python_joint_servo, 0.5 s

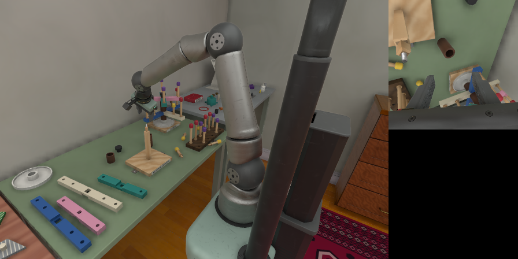R joints 21 15 22 108 -43 41 -64, 578 -105 221, 37 -37 -85, 93 9 36, 59. Torso joints 464. Base. Camera -98 526 618, 48 -75 -46, -83 -55 4
arm.servo_j([0.373, 0.268, 0.378, 1.885, -0.745, 0.722, -1.117])
arm.gripper.move(0.059)
torso.move(0.464)
base.move(0.000, 0.000, 0.000)

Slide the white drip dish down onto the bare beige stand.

arm.servo_j([0.240, 0.367, 0.390, 1.837, -0.916, 0.701, -1.090])
